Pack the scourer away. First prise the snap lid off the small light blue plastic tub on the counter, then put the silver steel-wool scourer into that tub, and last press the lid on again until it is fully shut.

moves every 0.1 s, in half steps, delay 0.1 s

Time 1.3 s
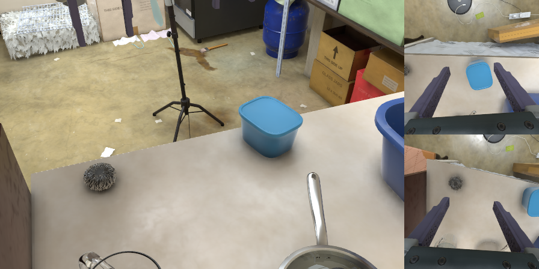C540 R453588428500600500590500543080e401539412 L516591477500600500590500543080e519542532

hold
R500504500 L500504500
R500516500e500516500 L500516500e500516500
R500532500e500532500 L500532500e500532500
R500546500e500546500 L500546500e500544500
R500556500e500550500 L500556500e498548501
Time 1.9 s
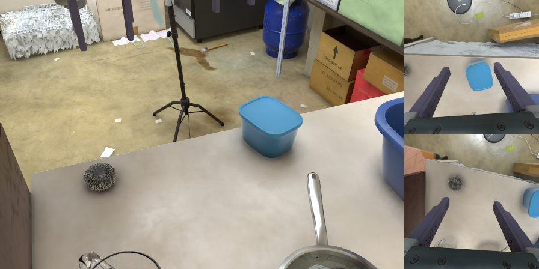C540 R453593428500600500590500543080e401545412 L516596477500600500590500543080e519547532

R500554500e500550500 L500554500e498548501
R500546500e500544500 L500546500e500544500
R500540500e500542500 L500540500e500542500
R500540500e500542500 L500540500e500542500
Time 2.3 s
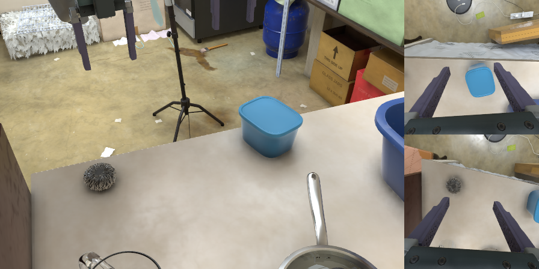C540 R453603428500600500590500543080e400554412 L516606477500600500590500543080e519556532

R500540500e500542500 L500540500e500542500
R500542500e500542500 L500542500e500542500
R500540500e500540500 L500540500e500542500
R500538500e500540500 L500538500e500542500
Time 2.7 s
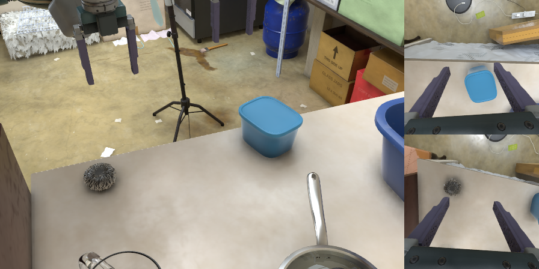C540 R453611428500600500590500543080e400562412 L516614477500600500590500543080e519565532

R500530500e500534500 L500530500e502538499
Re500520500 Le502522499
hold
hold
